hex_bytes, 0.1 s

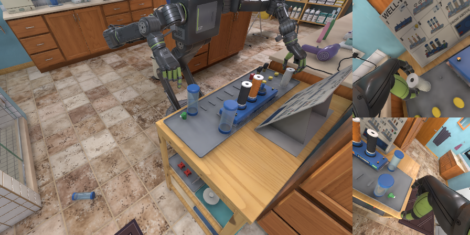R -29 384 612, 1 100 0, 61 -1 -79, 52, tips 15 1 124, 15 92 126, 6 44 75, -10 40 66, -22 39 60. L 633 486 858, 2 100 -4, -61 4 79, 46, tips 15 -16 124, 24 -77 125, 6 -77 125, -10 -40 66, -21 -39 59. Base. Camera 1379, -2 70 71, 100 3 0

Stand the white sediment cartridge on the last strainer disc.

8008008008008008007618008008008008008008008008008008008008008008007FB8018028008008009A78007F0800800815800800816800800800800800800800800800800
